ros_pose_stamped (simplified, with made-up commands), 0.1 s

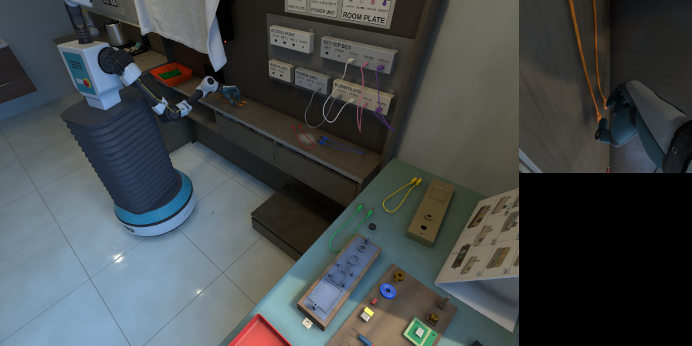R 507 -510 759, -3 -73 -68, 100 0 -4, 13, tips 17 27 106, 18 67 107, 6 44 74, -10 40 66, -21 39 59. Base. Camera -829 -1438 1643, 62 39 -68, 47 -88 -7
pose: {position: {x: 0.5068, y: -0.5095, z: 0.7594}, orientation: {x: 0.641, y: 0.656, z: -0.295, w: 0.268}}
gripper: {position: 0.0131}
thumb: {thumb_x: 0.0173, thumb_y: 0.0270, thumb_z: 0.1061}
index: {index_x: 0.0178, index_y: 0.0665, index_z: 0.1074}
middle: {middle_x: 0.0060, middle_y: 0.0437, middle_z: 0.0738}
ring: {ring_x: -0.0097, ring_y: 0.0401, ring_z: 0.0657}
little: {little_x: -0.0215, little_y: 0.0392, little_z: 0.0593}
base: {forward: 0.0000, left: 0.0000, turn_left: 0.000}

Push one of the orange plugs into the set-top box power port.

pose: {position: {x: 0.5060, y: -0.5229, z: 0.7453}, orientation: {x: 0.642, y: 0.654, z: -0.296, w: 0.268}}
gripper: {position: 0.0067}
thumb: {thumb_x: 0.0173, thumb_y: 0.0330, thumb_z: 0.1041}
index: {index_x: 0.0178, index_y: 0.0605, index_z: 0.1054}
middle: {middle_x: 0.0060, middle_y: 0.0437, middle_z: 0.0728}
ring: {ring_x: -0.0097, ring_y: 0.0401, ring_z: 0.0647}
little: {little_x: -0.0215, little_y: 0.0392, little_z: 0.0582}
base: {forward: 0.0000, left: -0.0001, turn_left: 0.000}
